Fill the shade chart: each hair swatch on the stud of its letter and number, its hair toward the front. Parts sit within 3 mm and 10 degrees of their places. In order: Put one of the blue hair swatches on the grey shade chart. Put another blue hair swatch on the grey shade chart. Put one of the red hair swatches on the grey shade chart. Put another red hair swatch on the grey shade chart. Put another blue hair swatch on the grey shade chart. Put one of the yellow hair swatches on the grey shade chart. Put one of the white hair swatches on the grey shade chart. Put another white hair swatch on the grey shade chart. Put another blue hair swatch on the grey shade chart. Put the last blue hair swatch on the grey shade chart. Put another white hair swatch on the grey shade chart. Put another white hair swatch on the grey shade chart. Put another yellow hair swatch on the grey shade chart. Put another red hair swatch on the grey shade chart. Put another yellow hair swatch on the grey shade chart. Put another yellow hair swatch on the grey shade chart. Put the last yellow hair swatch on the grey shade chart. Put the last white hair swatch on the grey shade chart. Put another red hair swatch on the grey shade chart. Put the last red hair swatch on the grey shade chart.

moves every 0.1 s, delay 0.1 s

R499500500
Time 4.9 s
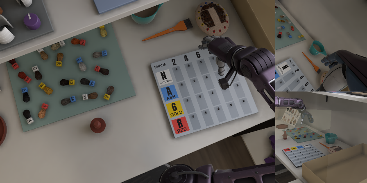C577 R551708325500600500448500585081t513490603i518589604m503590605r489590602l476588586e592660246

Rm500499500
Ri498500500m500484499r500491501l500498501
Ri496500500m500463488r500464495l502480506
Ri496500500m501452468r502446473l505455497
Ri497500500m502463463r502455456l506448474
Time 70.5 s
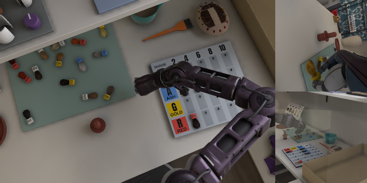C577 R502761320471586541418500442008t513525604i513553605m506538552r492535548l482535543e583695284

R558500498500506499500e524504457
R558501499499506499500e521506458
R558501499499505500500e516507462
R559500498500505500500e513507463
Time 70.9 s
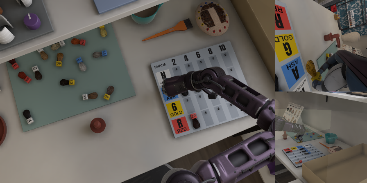C577 R526761319474586544414500449008t513525604i513553605m506538552r491536547l482535543e593697266

R558500498500506500500
R559500499500506499500
R559501500500506499500
R558501499500506499500e503505484
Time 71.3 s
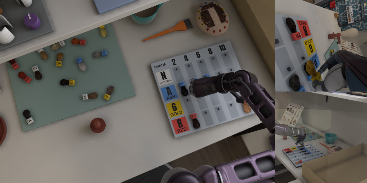C577 R551761318477586545410500456008t513525604i513553605m506538552r491536547l482535543e598699252

R555504499500505499500e501506489
R549508499500504499500e500507497
R535514500
R520520501
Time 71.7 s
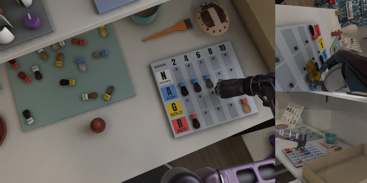C577 R573763318480586547408500462008t513525604i513553605m506538552r491536547l482535543e599701247

R508518501500501499500
hold
hold
R499500500
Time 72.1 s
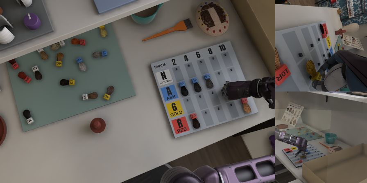C577 R579769318481586547407500463008t513525604i513553605m506538552r491536547l482535543e598703249

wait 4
R498499500
hold
hold
hold
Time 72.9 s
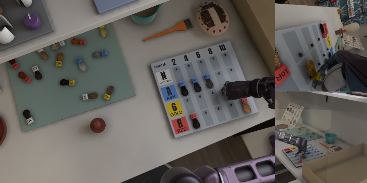C577 R579769318482586547407500463008t513525604i513553605m506538552r491536547l482535543e598703249

R498501500498501500500
R498502501497502500500
R499502501497502500500
R499502500
R499503500
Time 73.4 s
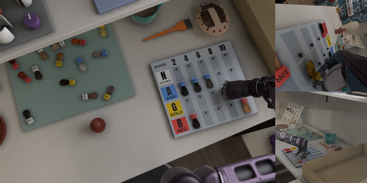C577 R579770318483588545406499465008t513525604i513553605m506538552r491536547l482535543e598702250

R499503500
R499504500
R498504500
R498503500
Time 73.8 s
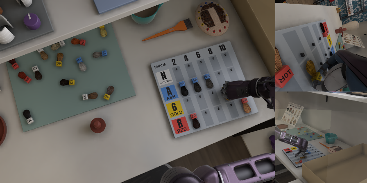C577 R579772318483588545406499465008t513525604i513553605m506538552r491536547l482535543e598703251

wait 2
R499500500t501509498i501492498
Rt500503499i500497499
R499499500t500499500i500501500
Rt500497500i500503500
Rt500495500i500505500
R499497500t500493500i500508500m500499504r500500503l500500501
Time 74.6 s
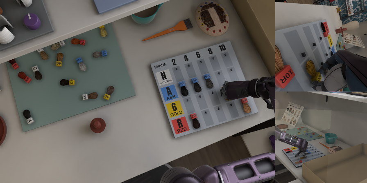C577 R579772318483588545406499465011t513523604i513554605m506538552r491536547l482535543e598703251

R499489500t500495500i500506500m500499505r500499503l500498505
R497481499t500498500m499500506r500498506
R489477499500499500500m499500505r500500504l500499502e502495493
R480478499500497500500m500500505r500500503l501500501e502494495
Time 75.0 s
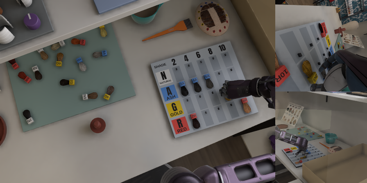C577 R579768318483588545406499466019t513517604i513561605m506537557r491535551l482533547e598701250

R466484499500493500500m500499504r500500502l501500501e500496501
R454490498500488500500r500499502l501499502e498498510
R446494498500484500500r500500502l500500501e497497516
R444499497500482500500r500500501l500500501
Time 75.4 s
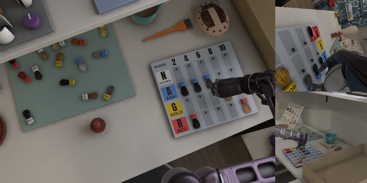C577 R566761318479588543410499457019t513517604i513561605m505536562r491534554l482533548e598700250

R443500497500481500500r500500501l500500501
R442499498500481501500
R443500497500481501500
R443499498500481500500
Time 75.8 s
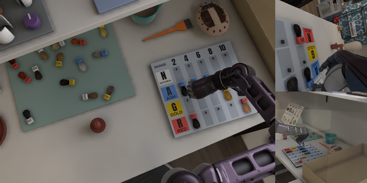C577 R544761316469588536424500435019t513518604i513561605m505536562r491534555l482532550e596698261

R443499498500481500500
R443499498500481501500
R443500497501481501500e470494545
R443500497501481500500e464492546
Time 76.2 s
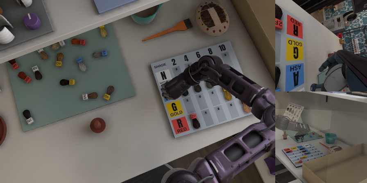C577 R520761315460588527443499418019t513518604i513561605m505536562r491534556l482532550e587696278

R443499497501481500500e459491545
R443499498500482500500
R443499498500482501500
R443500497500481501500
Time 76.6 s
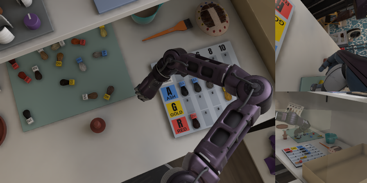C577 R497761314454588516467500405019t513518604i513561605m505536562r491534556l482532550e570693296

R443500497501481501500
R443499497501481501500
R443499497500482500500
R443501497500482500500e434504514
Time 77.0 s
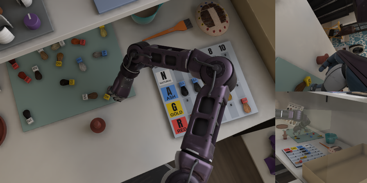C577 R474761313451587503494500400019t513518604i513561605m505536562r491534556l482532550e547694309

R447505497501485501500
R454509498501489501500
R467514498501494500500
R480517498501497500500
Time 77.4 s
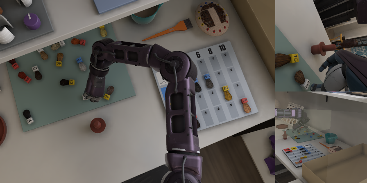C577 R453763312451587492515500401019t513518604i513561605m505536562r491534556l482532550e522697313

R492512498
hold
hold
R500499499500500500500
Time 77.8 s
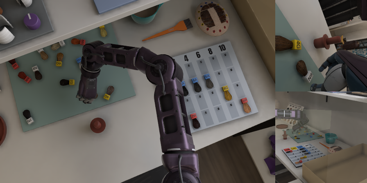C577 R447768312451587491518500402019t513518604i513561605m505536562r491534556l482532550e515701312

hold
hold
R500505500
R500510501
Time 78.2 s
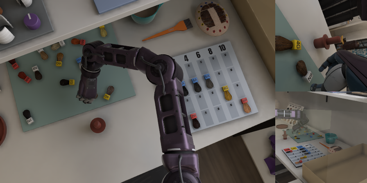C577 R447768312451587491518500402019t513518604i513561605m505536562r491534556l482532550e515701312

R500513501500500501500
R500512500t500505500i500495500
R501509500
R500506499
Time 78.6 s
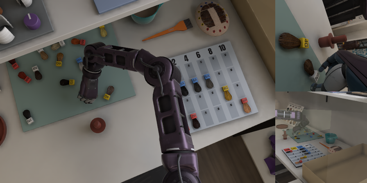C577 R448773312451586491518500402016t513519604i513560605m505536562r491534556l482532550e514704311

Rt500504500i500495500
Rt500504500i500495500
Ri500495500
Rt500501500i500498500
